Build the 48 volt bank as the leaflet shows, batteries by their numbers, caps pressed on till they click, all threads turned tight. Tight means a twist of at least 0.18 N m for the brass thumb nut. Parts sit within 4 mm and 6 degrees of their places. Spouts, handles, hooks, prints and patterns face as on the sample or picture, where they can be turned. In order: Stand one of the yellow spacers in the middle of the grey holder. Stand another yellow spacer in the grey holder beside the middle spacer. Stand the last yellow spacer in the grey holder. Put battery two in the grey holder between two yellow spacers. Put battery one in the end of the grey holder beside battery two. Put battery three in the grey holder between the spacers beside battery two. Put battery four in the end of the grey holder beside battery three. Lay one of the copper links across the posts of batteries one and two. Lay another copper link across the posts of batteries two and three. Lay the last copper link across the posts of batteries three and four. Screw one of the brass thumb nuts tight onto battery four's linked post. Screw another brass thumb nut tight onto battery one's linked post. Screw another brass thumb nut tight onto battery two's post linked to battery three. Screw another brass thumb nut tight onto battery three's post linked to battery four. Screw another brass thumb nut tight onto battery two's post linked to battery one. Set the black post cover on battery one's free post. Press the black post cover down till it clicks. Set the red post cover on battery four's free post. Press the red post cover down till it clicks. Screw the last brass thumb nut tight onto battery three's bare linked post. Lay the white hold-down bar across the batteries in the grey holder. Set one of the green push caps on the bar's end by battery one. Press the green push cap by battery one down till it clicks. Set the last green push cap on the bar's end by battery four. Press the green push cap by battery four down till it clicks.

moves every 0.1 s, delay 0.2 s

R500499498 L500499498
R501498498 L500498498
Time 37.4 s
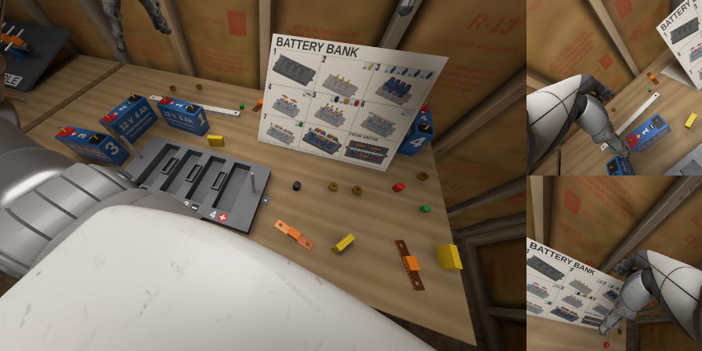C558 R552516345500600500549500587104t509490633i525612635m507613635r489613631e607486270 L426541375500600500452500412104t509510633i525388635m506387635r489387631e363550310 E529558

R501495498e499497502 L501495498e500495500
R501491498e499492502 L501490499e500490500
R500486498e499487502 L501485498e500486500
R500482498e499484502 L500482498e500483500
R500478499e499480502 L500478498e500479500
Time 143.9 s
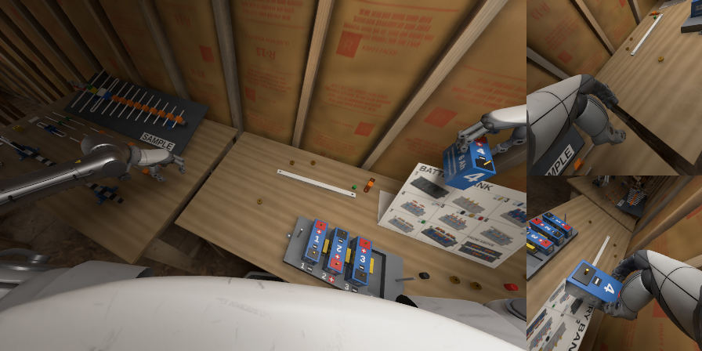C555 R654592337513599493413514546045t514520634i527581635m508581635r489546560e654550247 L407638347500600500425500434055t513484634i526414635m507414635r489457571e348564257 E505555

Rt508555474 B513556500
Rt508555474 B512551500
Rt508555474 B511545500
Rt508555474 B509540500
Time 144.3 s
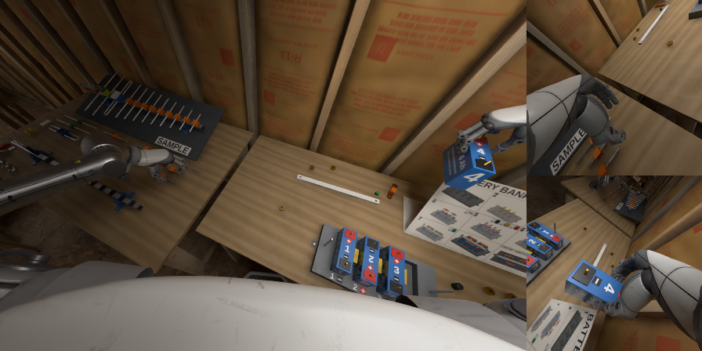C555 R654592337513599493413514546045t514520634i527581635m508581635r489546560e654550248 L407638347500600500425500434055t513484634i526414635m507414635r489457571e348564257 E505555

Rt508555474 B508533500
Rt508555474 B506526500
Rt508555474 B505518500
Rt508555474 B503511500
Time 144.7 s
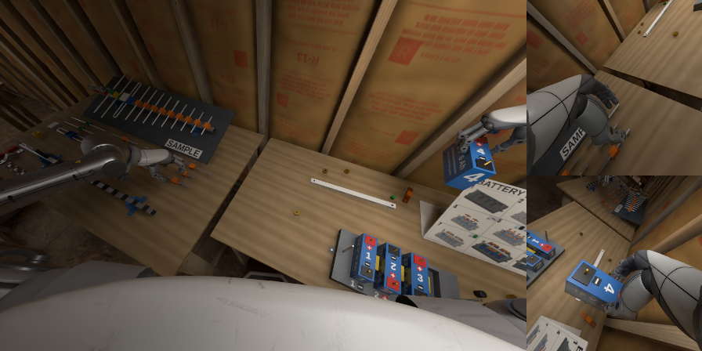C555 R654591337513599493413514546045t514520634i527581635m508581635r489546560e653550248 L407638347500600500425500434055t513484634i526414635m507414635r489457571e347564257 E505555

Rt508555474
Rt508555474
Rt508555474
Rt508555474
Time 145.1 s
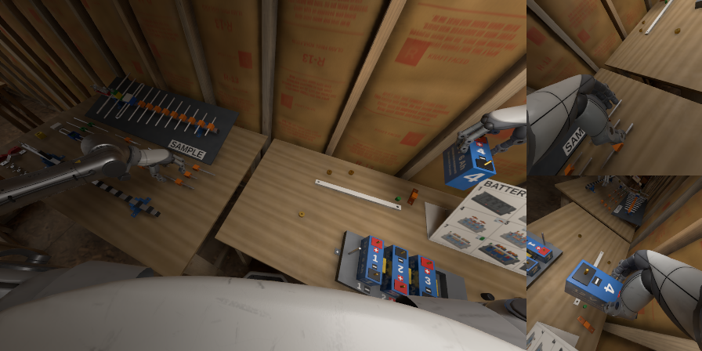C555 R654592337513599493413514546045t514520634i527581635m508581635r489546560e651550248 L407638347500600500425500434055t513484634i526414635m507414635r489457571e345564258 E505555

Rt508555474
Rt508555474
Rt508555474
Rt508555474
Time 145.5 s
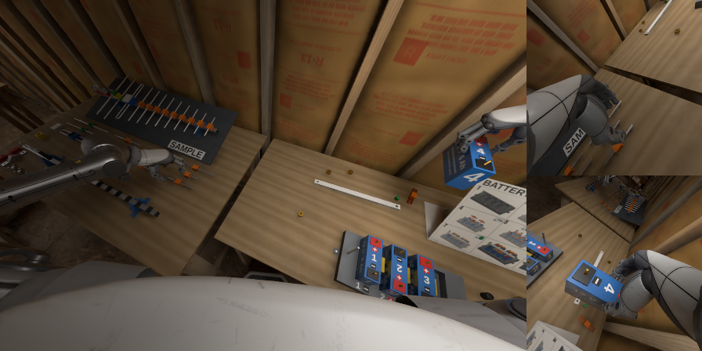C555 R654592337512599493413514546045t514520634i527581635m508581635r489546560e650550249 L407638347500600500425500434055t513484634i526414635m507414635r489457571e344564258 E505555

Rt508555474
Rt508555474
Rt508555474
R499497496500502500500t508555474
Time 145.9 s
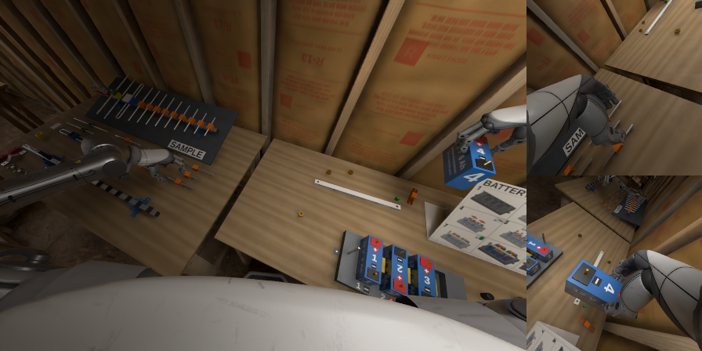C555 R654592337512599493413514546045t514520634i527581635m508581635r489546560e650550249 L407638347500600500425500434055t513484634i526414635m507414635r489457571e345564258 E505555

R500498493500505500500t508555474
R503501488500511500500t508555474
R506503483500516500500t508555474
R507505479500518500500t508555474
